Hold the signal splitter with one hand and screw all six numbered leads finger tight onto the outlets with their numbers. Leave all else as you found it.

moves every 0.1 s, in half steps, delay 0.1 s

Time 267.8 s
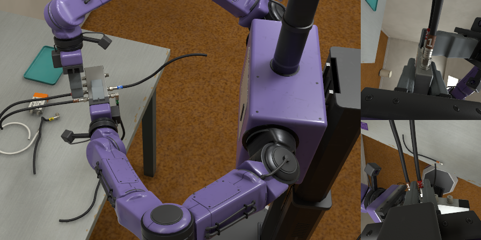C551 R442740461507594467479534592012e509681524 L453738469480500598500400500024e500704347

R492498498500502502500
R494498500
hold
hold
hold
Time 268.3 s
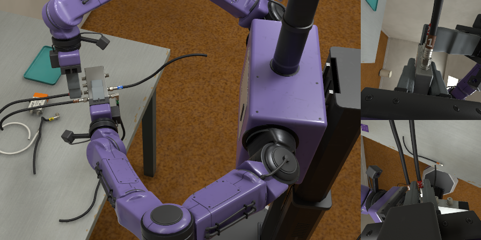C551 R440739461506594467479534592012e508682523 L453738469480500598500400500024e501704347

R498500498500498498500
R496500498500496496500
R502500498
R508502502
R514500503
R516498505
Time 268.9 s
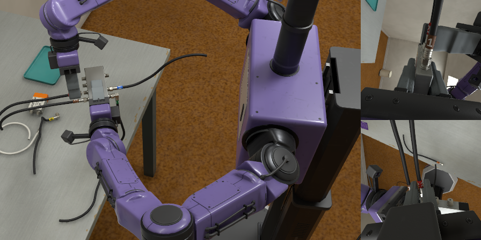C551 R440740460508594467478534591012e508683522 L453738469480500598500400500024e501704347

hold
hold
hold
R502500500
hold
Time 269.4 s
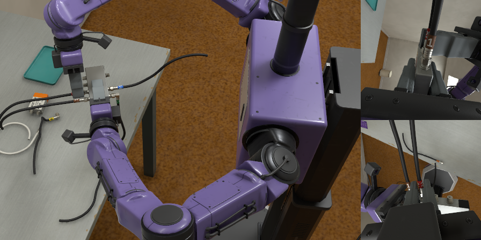C551 R442740461508594467479534591012e509682524 L454738469480500598500400500024e501704347

hold
R498500500
R494500498
R490500496
R490500496
R492498498
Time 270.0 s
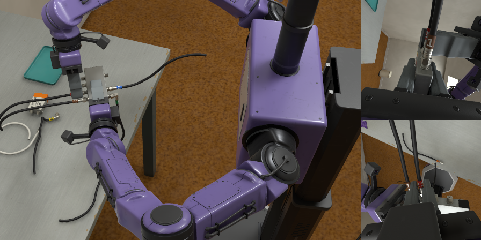C551 R441740460509594467478534591012e508682523 L453738469480500598500400500024e500704347

hold
hold
R500500500
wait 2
R498498500
R498496500500498500500
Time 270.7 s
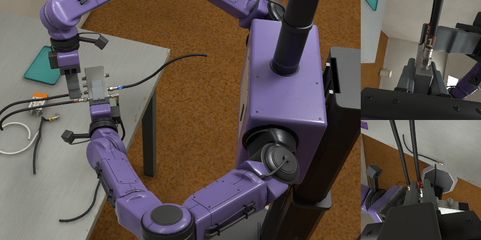C551 R440740460508594467478534591012e508683522 L453738469480500598500400500024e501704347

R502496502
R508498502
R514498503
R516498503
R512498503
